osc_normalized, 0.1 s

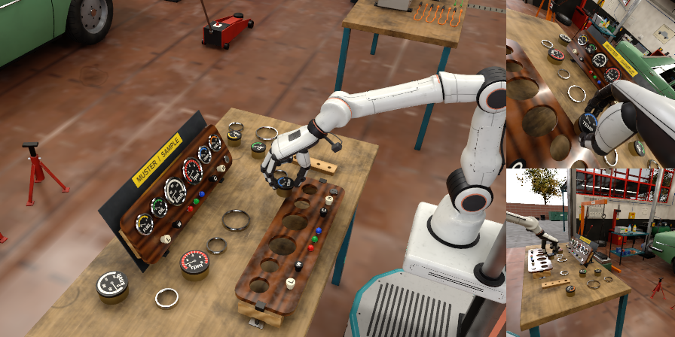R 596 208 125, 0 1 -100, 91 41 1, 47, tips 21 32 176, 34 100 178, 8 101 177, -14 61 80, -31 59 72. Base. Camera 256 1339 1114, 29 -73 -62, -92 -39 3

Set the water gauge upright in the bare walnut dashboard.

[-0.097, -0.006, 0.016, -0.006, -0.004, -0.101, 0.52, 0.000, 0.000, 0.000, 0.000, 0.000, 0.000, 0.000, 0.000, 0.000, 0.000, 0.000, 0.000, 0.000, 0.000, 0.000, 0.000, 0.000, 0.000]
